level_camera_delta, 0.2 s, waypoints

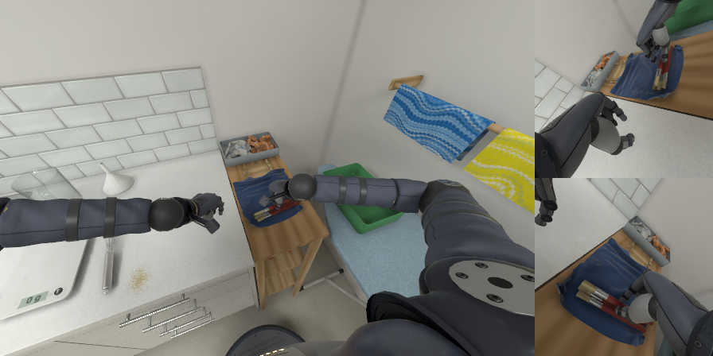R 34 560 411, 0 100 0, -42 0 91, 0, tips 14 37 126, 16 58 127, 7 45 63, -10 42 56, -22 42 51. L -166 532 336, 3 100 8, -35 9 -93, 15, tips 15 -26 124, 15 -68 125, 6 -43 74, -10 -40 66, -21 -39 59. Base. Head -20 46. Camera 1511, 0 72 70, 100 0 0

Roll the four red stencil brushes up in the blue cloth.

R497505505500498500500t501514496i502487496m500500500r500499501l501500500 L500500500500500500499t500500500i500500500m500500500r500500499l499500499 B500500500
